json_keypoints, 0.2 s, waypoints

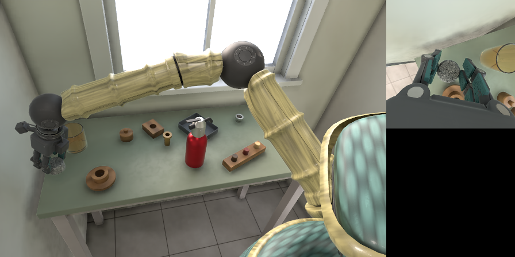R 703 376 941, 26 23 -94, 67 -74 0, 51. Camera 76 260 1560, 63 -39 -67, -46 -88 8
{"arm": {"points": [672.4, 348.0, 1053.4, 679.6, 402.5, 941.0, 727.0, 349.6, 940.8]}}

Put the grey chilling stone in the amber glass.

{"arm": {"points": [755.5, 304.8, 1082.1, 770.5, 355.6, 969.6, 808.8, 302.9, 969.8]}}
